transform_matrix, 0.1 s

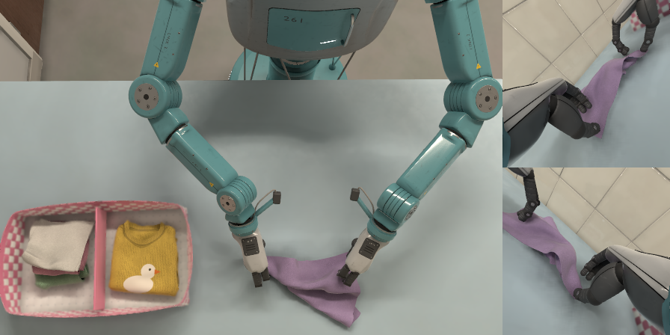R 685 -112 800, 23 12 -96, 96 15 25, 29, tips 15 25 124, 21 69 125, 4 70 125. L 681 93 801, 19 -15 -97, -88 41 -23, 33, tips 14 -21 124, 21 -69 125, 4 -69 125. Base. Camera 741 -132 2042, -23 0 -97, -1 100 0
right matrix: -0.178 0.956 0.232 0.685 0.980 0.153 0.124 -0.112 0.083 0.250 -0.965 0.800; gripper: 0.029; thumb: 0.015 0.025 0.124; index: 0.021 0.069 0.125; middle: 0.004 0.070 0.125
left matrix: -0.434 -0.882 0.185 0.681 -0.899 0.412 -0.146 0.093 0.052 -0.230 -0.972 0.801; gripper: 0.033; thumb: 0.014 -0.021 0.124; index: 0.021 -0.069 0.125; middle: 0.004 -0.069 0.125
base: 0.000 0.000 0.000

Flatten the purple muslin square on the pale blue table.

right matrix: -0.200 0.962 0.187 0.681 0.976 0.180 0.121 -0.112 0.083 0.207 -0.975 0.798; gripper: 0.032; thumb: 0.014 0.023 0.124
left matrix: -0.440 -0.887 0.141 0.675 -0.897 0.427 -0.113 0.094 0.040 -0.177 -0.983 0.797; gripper: 0.036; thumb: 0.014 -0.018 0.124; index: 0.021 -0.070 0.125
